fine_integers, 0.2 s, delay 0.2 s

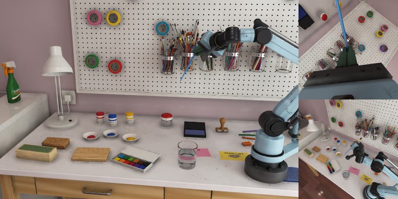R 306 94 1250, 90 -17 -39, 40 66 63, 6. Camera -556 1013 1455, 75 -58 -31, -61 -79 0
30635,9432,124982,9108,17715,3692,606

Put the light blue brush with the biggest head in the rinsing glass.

27198,14871,117396,13564,21806,4400,635
